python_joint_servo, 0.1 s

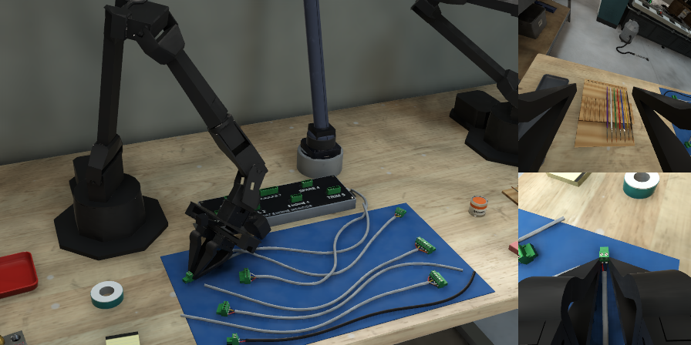R joints 57 10 136 -39 66 -30, 267 -361 11, 28 -61 -74, -91 -41 -1, 9. L joints -45 -56 153 55 61 123, 282 487 193, 81 -20 -55, -3 -95 31, 66. Camera 1177 -603 785, -80 31 -52, 36 93 1
right.servo_j([1.001, 0.176, 2.378, -0.672, 1.145, -0.532])
right.gripper.move(0.009)
left.servo_j([-0.794, -0.984, 2.677, 0.968, 1.059, 2.150])
left.gripper.move(0.066)

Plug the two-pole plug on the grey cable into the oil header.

right.servo_j([0.976, 0.170, 2.361, -0.643, 1.150, -0.498])
right.gripper.move(0.000)
